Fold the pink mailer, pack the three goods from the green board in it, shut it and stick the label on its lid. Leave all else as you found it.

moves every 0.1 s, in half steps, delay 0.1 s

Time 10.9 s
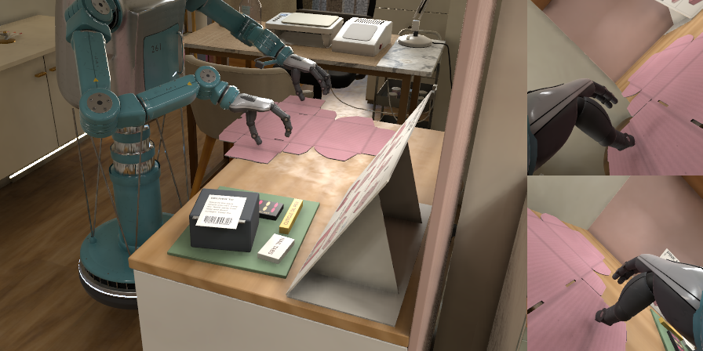C528 R508653601541591490588458477070t515504624i521589626m504589625e403630574 L541653682537591479422542546071t515496624i521411626m504410625e487627775

Re486556550
Re489556556
Re491552559
Re496536542
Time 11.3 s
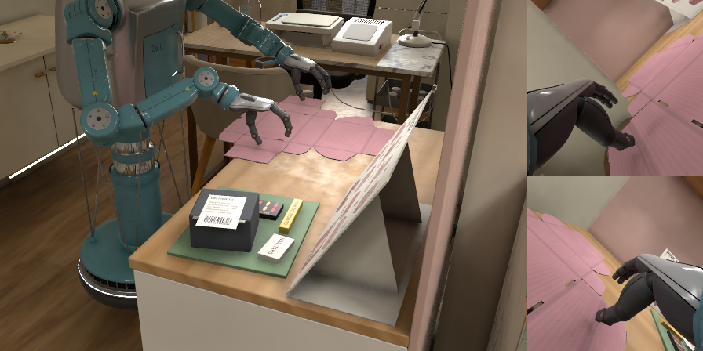C528 R508653601541591490588458477070t515504624i521589626m504589625e401641586 L541653682537591479422542546071t515496624i521411626m504410625e487627775

hold
hold
hold
hold
Le485522491
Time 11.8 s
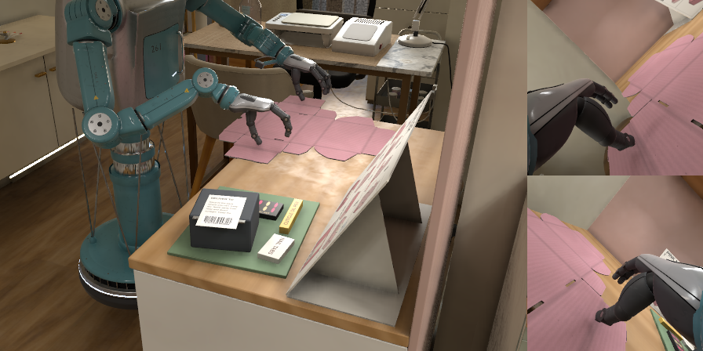C528 R508653601541591490588458477070t515504624i521589626m504589625e401643588 L541653682537591479422542546071t515496624i521411626m504410625e487627775

Le469544484
Le461552478
Le459552472
Le458552467
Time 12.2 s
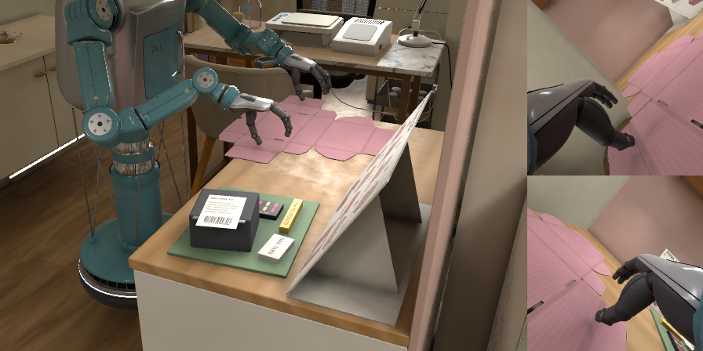C528 R508653601541591490588458477070t515504624i521589626m504589625e401643588 L541653682536591479422542546071t515496624i521411626m504410625e480637770

Le456550461
Le456546459
Le469530471
hold
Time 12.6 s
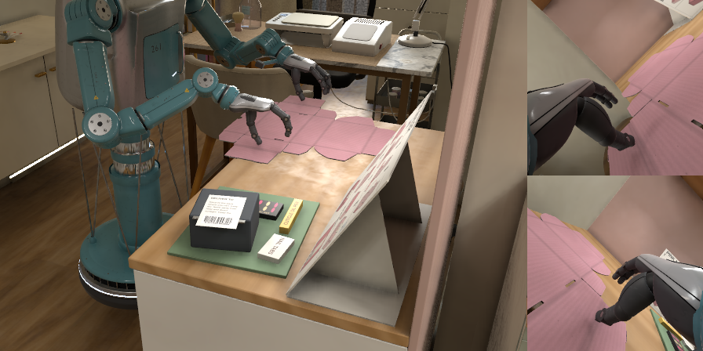C528 R508653601541591490588458477070t515504624i521589626m504589625e401643588 L541653682536591479422542546071t515496624i521411626m504410625e471646763

hold
R502500499504500502500m500499500 L496500498503504500500
R509496485521500514500t500505500i500496500m500495500 L481498487510522502500
R517494473540500524500 L463498473518542503500
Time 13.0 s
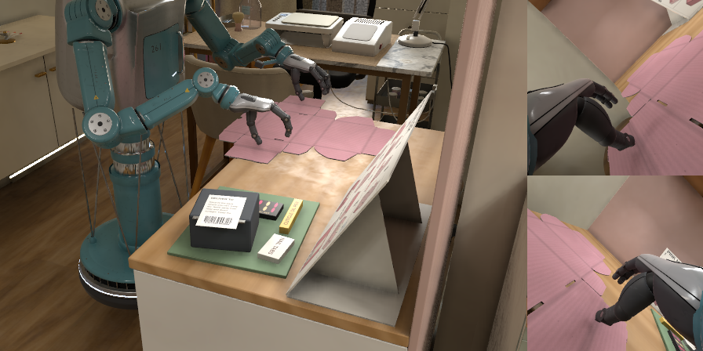C528 R508653600537593496589463475068t515505624i521588626m504588625e403642586 L539653681535591479425540553071t515496624i521411626m504410625e473645764

R520492468550500529500i500496500 L455496467522552505500
R520492468552502532500t500507500i500496500m500498500 L452496467522554505500
R520490468554502531500t500501500i500499500m500499500 L452496467522554505500
R520492471552500529500 L452500467524556504500
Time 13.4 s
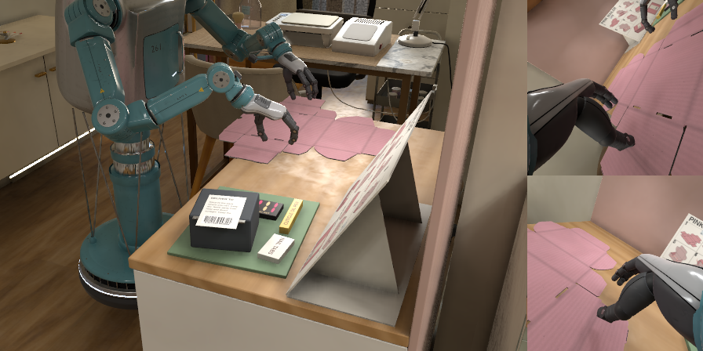C528 R512652594516594531594495466057t515511625i521583626m504584625e413634582 L529653674525595483451527583071t515496624i521411626m504410625e482637766

R520494471552500529500 L446506469522558495500
R518496472552502529500 L439512470519560485500
R510502481554512525500 L436514469516560482500
R502508490555522520500 L436516469516560479500
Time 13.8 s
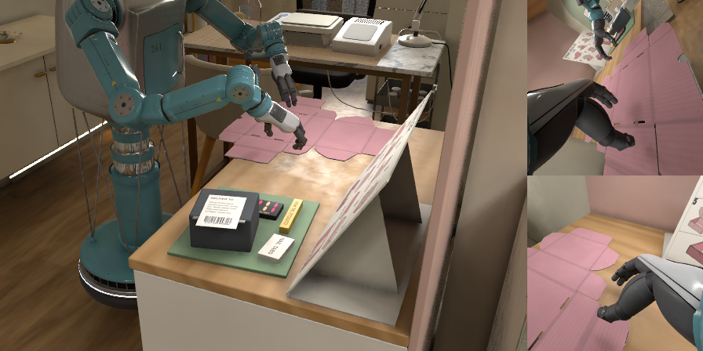C528 R515650590500575566590528468059t515510624i521584626m504584625e424627582 L516655668527595487493515599071t515496624i521411626m504410625e488632765

R497512497556528519500 L436516469516560479500
R496514498556530519500 L443516471516558482500
R496514498555530520500 L466520484510536490500
R497512500551528518500 L488524494
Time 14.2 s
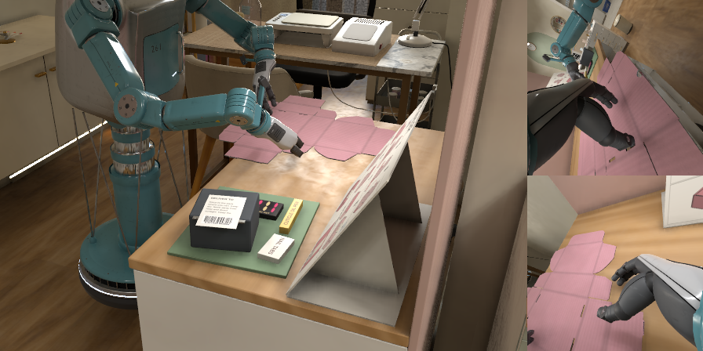C528 R514651591509542590578554467059t515510624i521584626m504584625e425629584 L505659662534593485531503595071t515496624i521411626m504410625e491630760

R497508500532518510500 L500526500500502500500
R501504504 L503524500
R511500527 L503518500
R519500554
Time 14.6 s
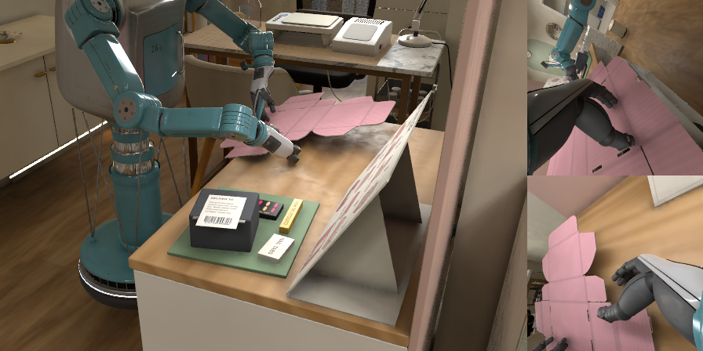C528 R515652593515530594573562469059t515510624i521584626m504584625e425631586 L505663662534593485532503595071t515496624i521411626m504411625e490631761

R523500566
R524500568500500500500
R524500568
R522500562
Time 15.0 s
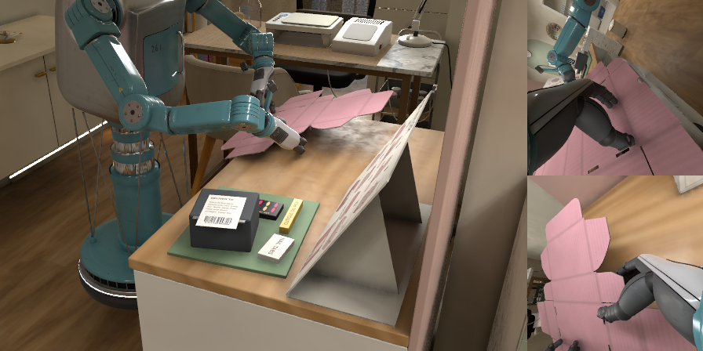C528 R520652607515530594573562469059t515510624i521584626m504584625e427635592 L505663662534593485533504594070t515496624i521411626m504411625e490631761

R513502538 L504492499
R506500513 L507480496
R501500502 L514466486503498500500
L523460474506494501500
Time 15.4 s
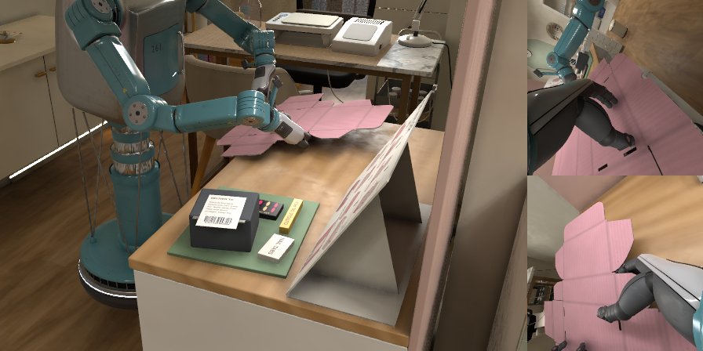C528 R522652612515530594572562469060t515510624i521584626m504584625e428636594 L507659661534593486532503595070t515496624i521411626m504410625e492630759

L532466463511490501500
L538476458516486500500
L541482456518484500500
L540486457518484500500
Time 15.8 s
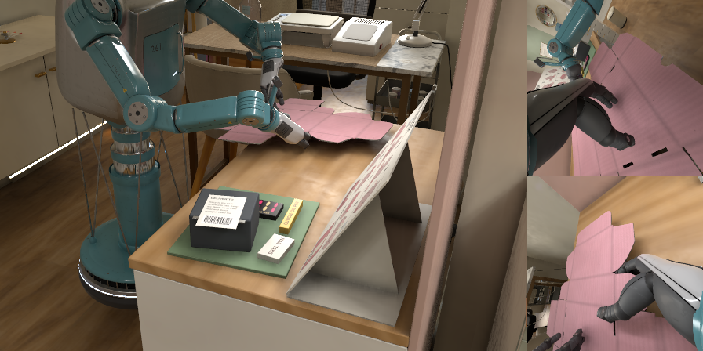C528 R522652612515530594573562469060t515510624i521584626m504584625e428636594 L515653653534594499523493597070t515496624i521411626m504410625e497625744

L524504473511490501500
L508522491
L501532502
L501534502
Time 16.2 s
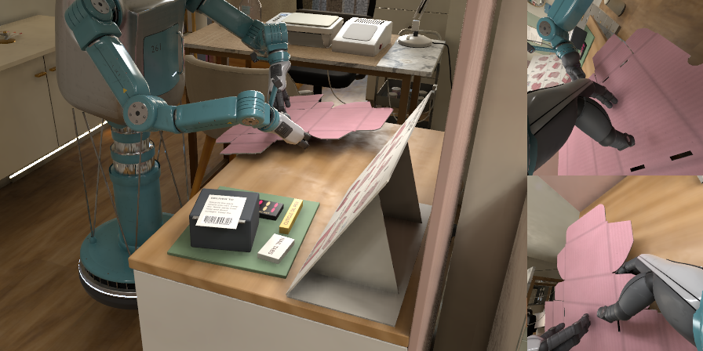C528 R522652612515530594573562469060t515510624i521585626m504584625e428636594 L518656650534594505519488597070t515496624i521411626m504410625e498624738

L498538501
L500542503
Ri501495500 L501538504
Ri502494500 Li503496500
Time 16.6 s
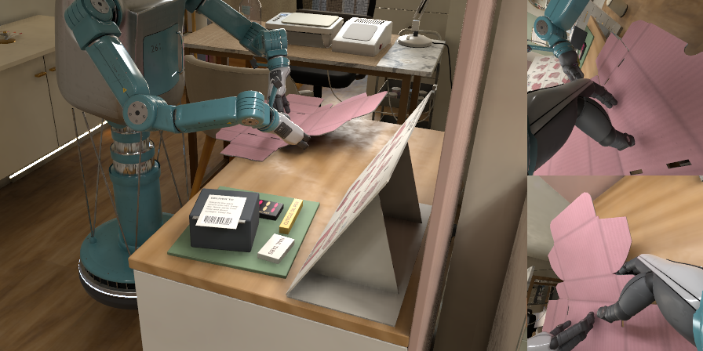C528 R522652613514530594572562469062t515510624i520589625m504584625e428636594 L518659649534594502519491598069t515496624i519414625m504410625e496626739

Ri502493500m500501500
Ri502492500 Li503494500
R500496500499500496500i502492499 Li504494501
R491490505496500488500i502492499 Li504493501
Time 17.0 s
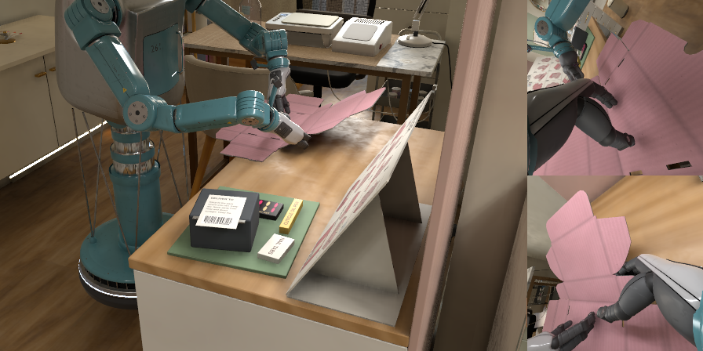C528 R522652613515530594573561469061t515510624i521586625m504585625e427636594 L518659649534594501519492598069t515496624i519414625m504410625e496627739

R482484512489502480500 Li505493501
R474482516485502476500i501493500 Li505492500
R471484516487500475500 L499528506
R471486516487498475500i500492501m500499500 Li505491500
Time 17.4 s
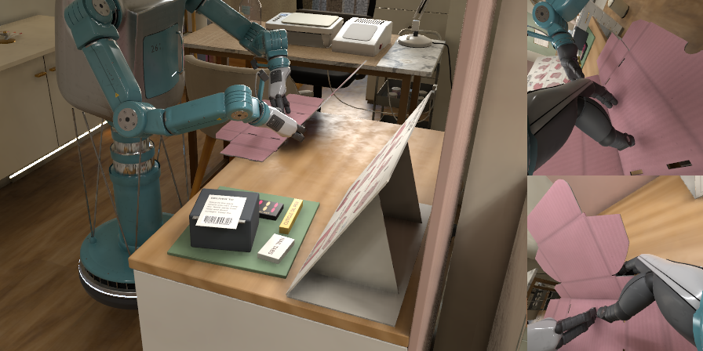C528 R517649615521536591581546463061t515510624i522585625m504586625e418642595 L518659649534594501519492598069t515496624i520413625m504410625e496627740

R470490517487496475500 Li505491500
R467494517487496477500 Li505490500
R467498517489498480500 Li505490500
R469504515490498485500i500496500m500497500 Li506490500
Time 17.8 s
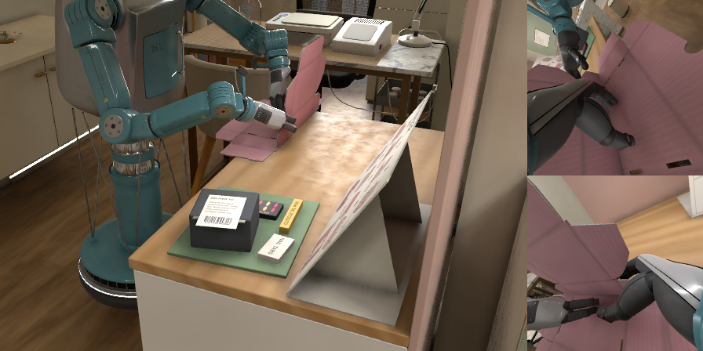C528 R511647618526540588587529461060t515510624i522582626m504586626e411646596 L518659649534594501519492598069t515496624i520413625m504410625e496627740

R475508510491498489500
R505516491493498498500i500498500 Li506489499
R536526468495496507500i500499499m500495499
R545536451490496510500i500501500m500495499
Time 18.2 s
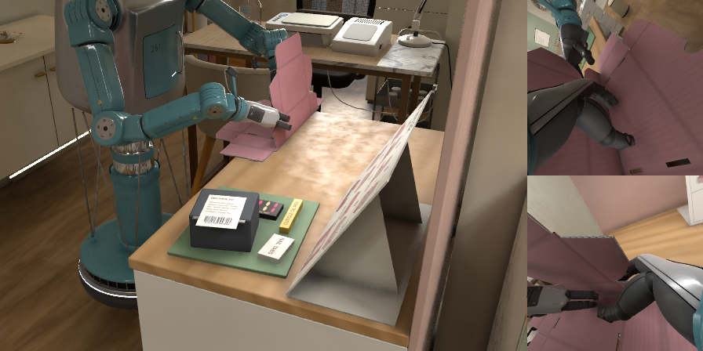C528 R510648618528544585589521460058t515510625i522580626m504585626e406648597 L518659649534594501518492598070t515496624i521412626m504410625e496627740

R532540441486496511500i500501500m500498500 Li506489499
R503534438485498507500i499501500m500501500
R479522445486498499500m500502500
R463504473487498493500i499501500m500502500 Li506488499
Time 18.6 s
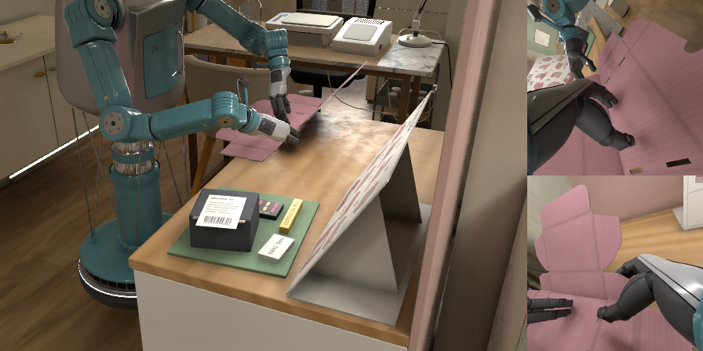C528 R513655606523553582589522460058t515510625i521582625m504583625e412643592 L518659649534594501518492598070t515496624i521412626m504410625e496627740

R461486506487498490500
R465476526486494489500i500501500
R471474534486490489500 Li505487499
R483476542488488492500 L497530503
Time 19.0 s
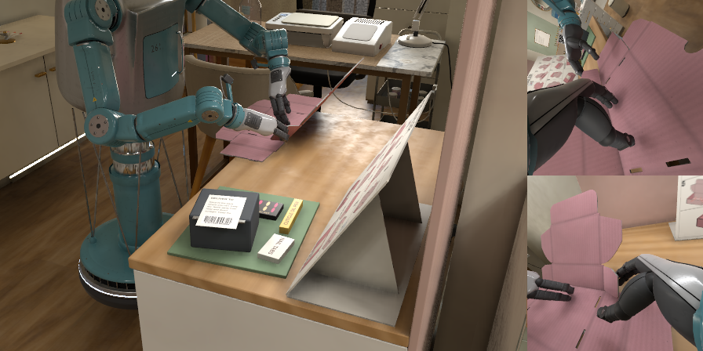C528 R505652608525560576592511461061t515509625i521586625m504584625e403644590 L518659649534594501518492598070t515496624i521412626m504410625e496627740

R495482548489488493500i501498500
R509488549489486499500i501497500
R519492549485486507500 Li506487498
R527502545482488510500
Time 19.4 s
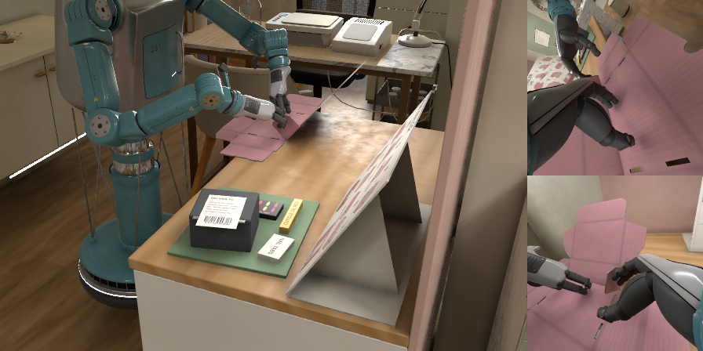C528 R505648620518568571595506470059t515510624i521584625m504584625e406644591 L518659649534594501518492598070t515496624i521412626m504410625e496627740

R533512540479490509500
R536524535475492505500 Li505487498
R534528526476494499500
R521520514485496497500i500501500
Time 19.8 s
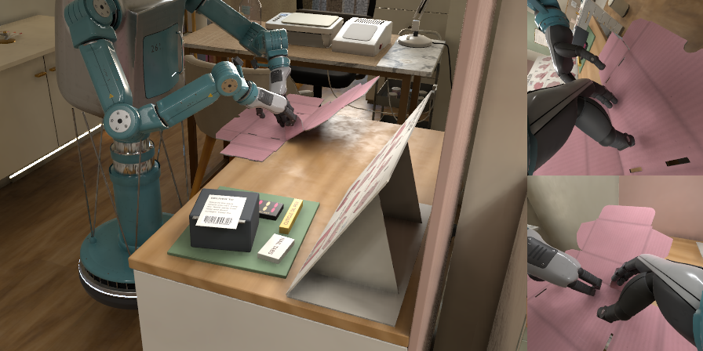C528 R512652627512579560597504475059t515510624i521583625m504584625e416642594 L518659649534594501518492598070t515496624i521411625m504410625e496627740

R508508504494498499500 Li505487499
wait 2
Ri500501500
Rm500501500
R505504496
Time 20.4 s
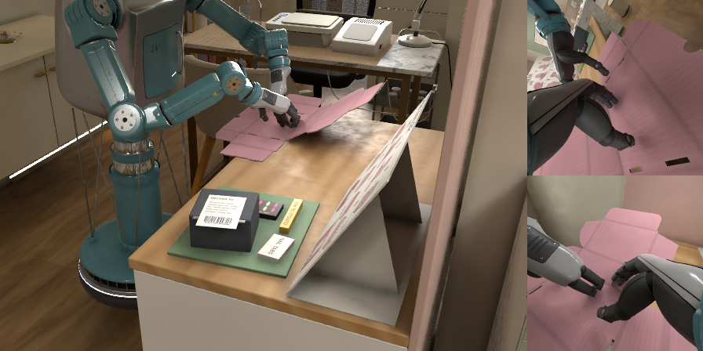C528 R512653628511581558597503476060t515510624i521584625m504584625e417642594 L518659649534594501518492598070t515496624i521411625m504410625e496627740

R506506495
hold
hold
R475496469512506498500t500501500i500499500m500500501
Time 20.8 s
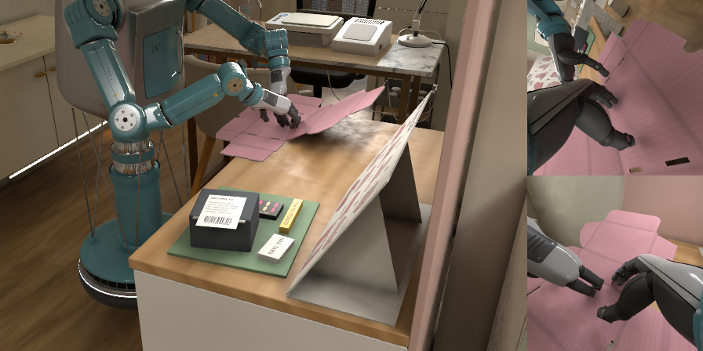C528 R513653627511581558597503476060t515510624i522584625m504584625e417642594 L518659649534594501518492598070t515496624i521411625m504410625e496627740

R448488439525510495500t500505500i500495500m500495500 Li505486499
R437484425530512496500m500495500
R436486428530512496500t500504500i500497500m500499500 L496526501
R432492439526512494500t500514498i499492499m500496499 L498508507
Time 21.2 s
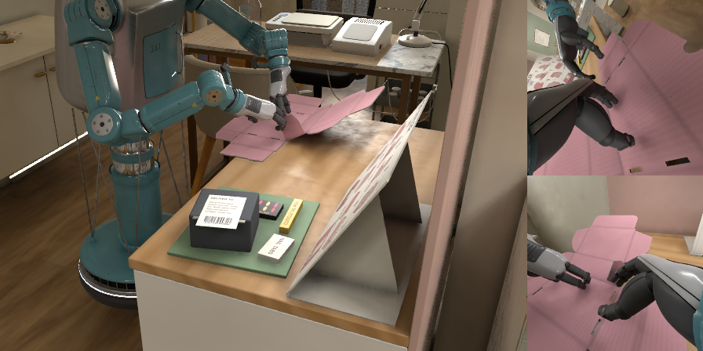C528 R500650614520568571595505469051t515514625i521580625m504580625e400644588 L518659650534594501518492598071t515496624i521411626m504410625e496627740

R425498453525512493500t500501500i500499500m500499500 L500490513
R416506473524510491500i500501500e394512519 L506486529509502498500i504493498
R408516492521510488500e388514537 L511488548i499504500
R409526502520510486500e384510551 L511496558502502499500i496511501
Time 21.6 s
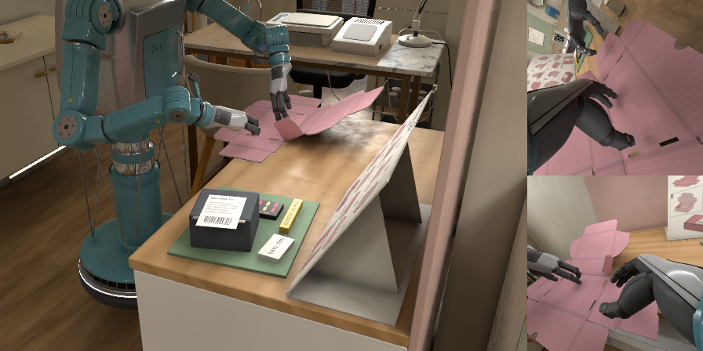C528 R483650608531553579592504462048t515516624i521579625m504579625e377646591 L519657656535594505519488597076t515496624i525399624m504410625e497625744

R410534504523512487500e389506567 L513502554500504500500i496511501
R414544508527514483500 L509510534
R422554515528516480500 L503524516i499503500
R451562509525512483500 L501530504
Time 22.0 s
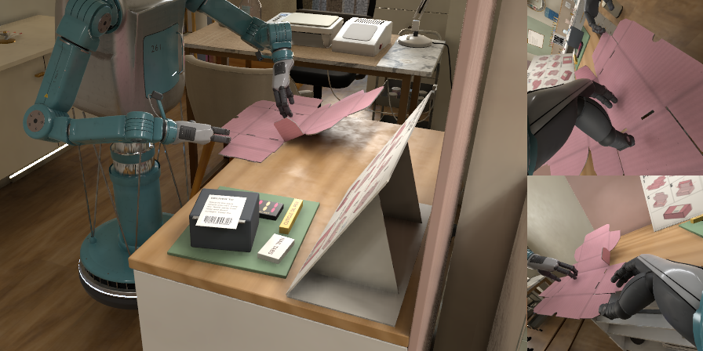C528 R467657610543536583589501454049t515515624i521579625m504579625e360647604 L521658663535594504521488597071t515496624i522410625m504410625e497624751

R481564505521508488500 L503530503
R497568503520506489500 L505530503i500500501
R507564505520506489500 Li501499501
R530540512515500493500 L505528506508498501500i501498501
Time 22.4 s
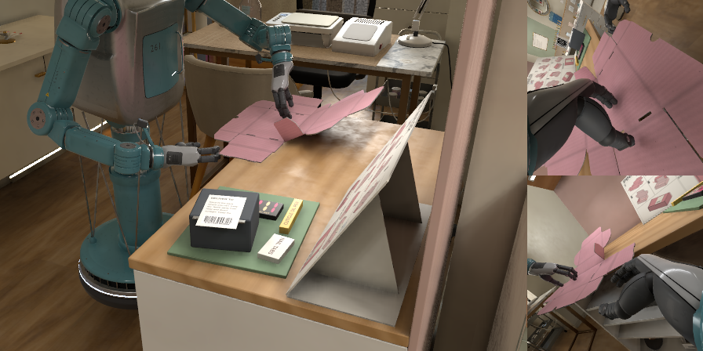C528 R462669611552518584585499448049t515515624i521579625m504579625e357650619 L520659663535594500522492597069t515496624i520413625m504410625e496626753

R558514520506494498500 Li502497501
R571502524502492499500
R566498524503494500500 Li502496501
R543476514498496504500 Li503496501
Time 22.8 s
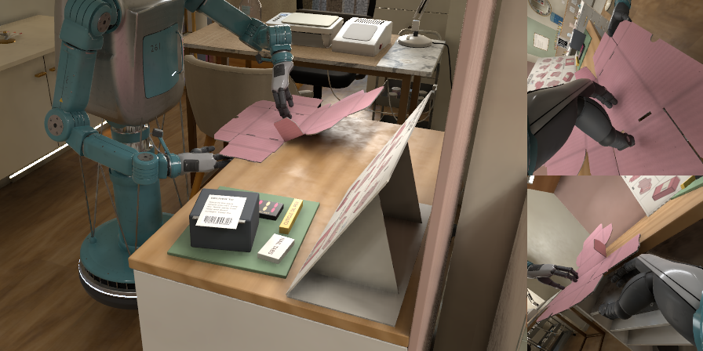C528 R475672616549511587587500451049t515515624i521579625m504579625e370655620 L520659663534594500522492597069t515496624i520413625m504410625e496626753

R519454508489498506500
R506444508480502511500 Li503495500
R506444513476510515500
R510446525470518514500e474492500
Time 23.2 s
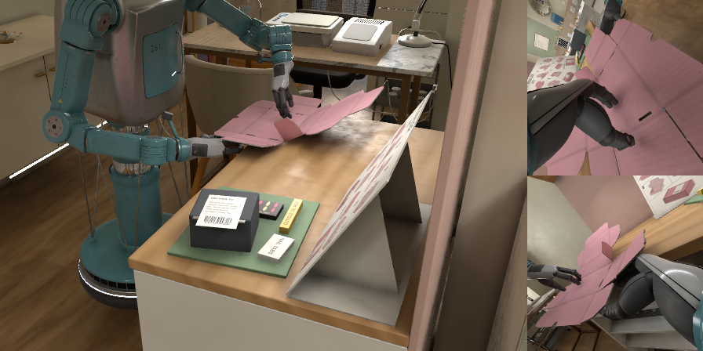C528 R477663618548523585587501451049t515515624i521579625m504579625e367654616 L521659663534594500522492597069t515496624i521413626m504410625e496626753

R515450537468526511500e491508546 Li503494500
R518460544469534507500t501499500e501516590
R521474548473538502500t502499500e507514616
R517486533483528498500e507506585 L504530505i503493500
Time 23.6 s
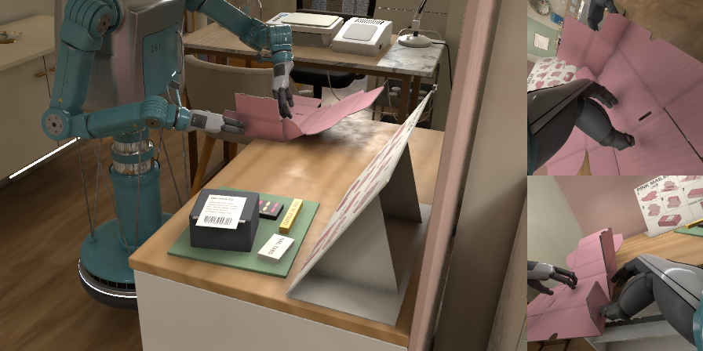C528 R481654626564546562572492432050t514515624i520579625m504579625e365655630 L521659663534594500522492597070t515496624i521412625m504410625e496626753

R510496515t503499500i501499501e503502536
Ri501499501e502500509
hold
Ri501499500 Li503493500
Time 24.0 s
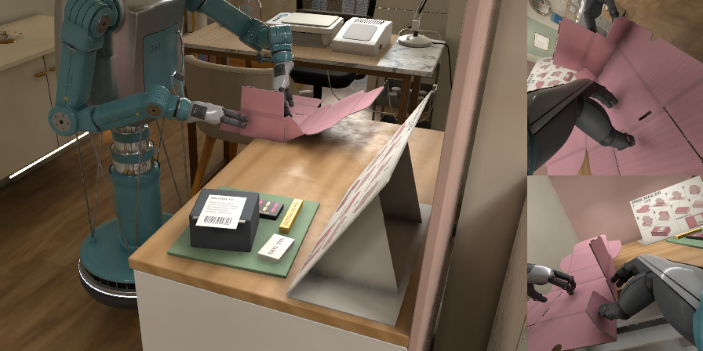C528 R482653627568547557568489428050t516514624i521579626m504579625e365655634 L521659663534594500522492597070t515496624i521412625m504410625e496626753

R492514491506490501500t500494500i501505500m500506500
R472526472514472501500t500487500i501512499m500510500 Li503493500
R453528461516464507500t500486500i501512499m500509500 Li503493500
R443516469507464512500t499490499i501509499
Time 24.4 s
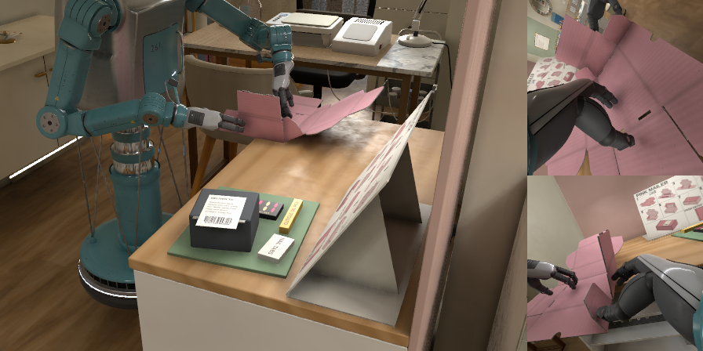C528 R475656623557543570579495439070t516504625i522590625m504587625e358650613 L521659663534594500522492597070t515496624i521412626m504410625e496626753

R436502485499468514500t499499500i499501500
R432498493495468517500t499503500i499497500e461436418
R454492509495472519500e486456442 Li503492499
R490482532496480521500
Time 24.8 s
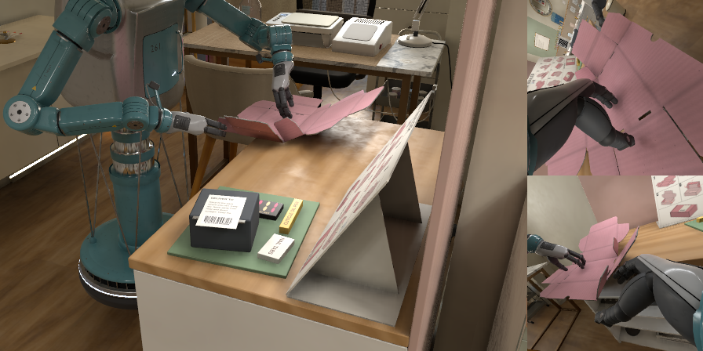C528 R461656623534550580591504459072t515503624i521590625m504589625e351637595 L521659663534594500522492597070t515496624i521411626m504410625e496626753

R515474544496486524500
R527468545496490527500
R531472544490488529500
R532484549484486531500
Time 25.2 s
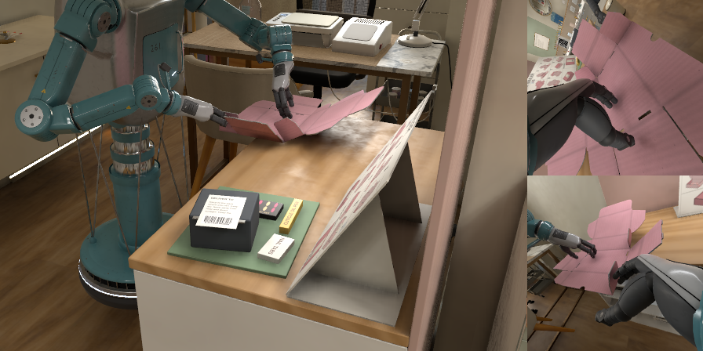C528 R465650633516558580592520467071t515504624i521590625m504589625e367641589 L521659663534594500522492597070t515496624i521411625m504410625e496626753

R531500547473484524500 Li503492500
R524512539466480512500
R517522530462478500500i500499501
R511530527460476492500
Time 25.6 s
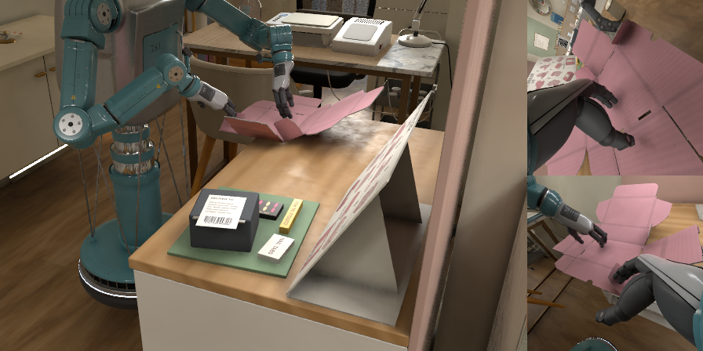C528 R469652641499576565594523474071t515504624i521589625m504589625e388643587 L521659663534594500522492597070t515496624i521411625m504410625e496626753

R519524520457480486500 Li503492500
R536504512454490481500m500501500
R546490506451496478500i500500499
R548488505450498476500 Li503492500
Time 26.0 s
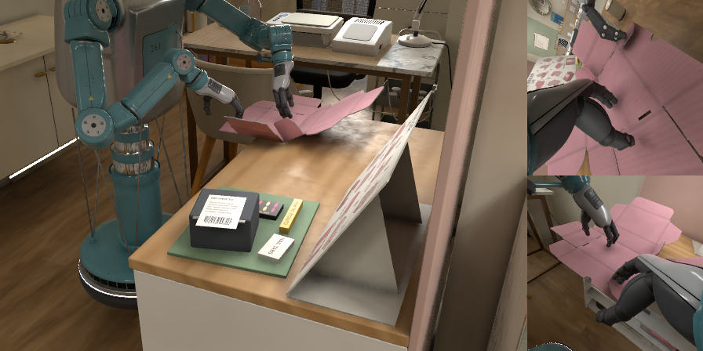C528 R474655643504592539597506478070t515504624i521589626m504589625e396645589 L521659663534594500522492597070t515496624i521411625m504410625e496626753

R538492508447502476500
R520498515449506475500i500501500
R508502516455506477500
R504504515466506481500
